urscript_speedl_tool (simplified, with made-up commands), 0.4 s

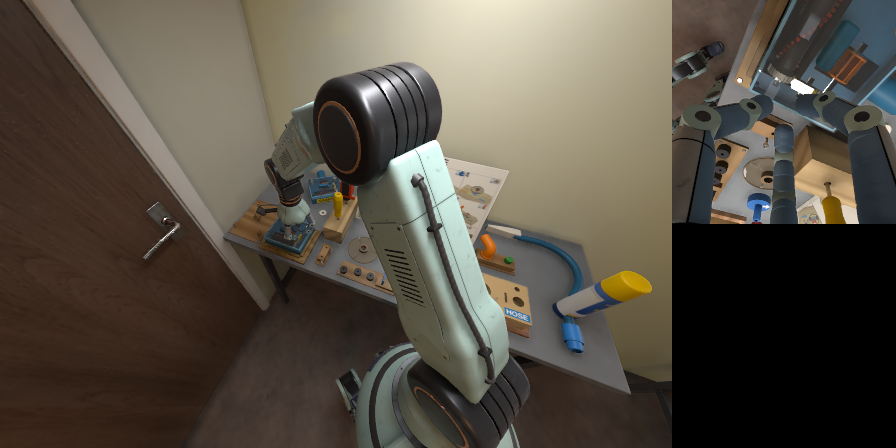R -125 590 439, 0 100 -1, 38 1 92, 22, tips 0 -19 146, 17 10 146, -16 9 146. Base. Camera 690, 0 78 63, 100 0 0

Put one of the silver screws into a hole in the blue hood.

speedl(in_tool([-0.192, -0.056, 0.024, -0.03, 0.02, 0.00]), a=5)
rq_move(215)
set_thumb([0.000, 0.000, 0.000])
set_index([0.000, 0.000, 0.000])
set_middle([0.000, 0.000, 0.000])
set_base([0.000, 0.000, 0.000])
